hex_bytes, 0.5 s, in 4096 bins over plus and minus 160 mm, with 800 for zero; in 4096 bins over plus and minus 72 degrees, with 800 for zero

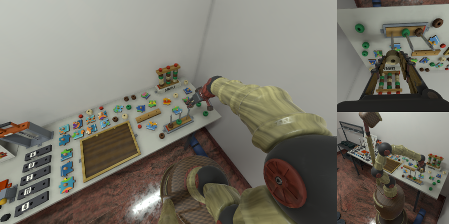R 156 592 469, -19 91 37, -88 0 -47, 42. Base. Head -9 56. Camera 831, 0 83 56, 100 0 0

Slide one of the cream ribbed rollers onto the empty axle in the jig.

8CD7FD9E6800800800BD3800800800800800
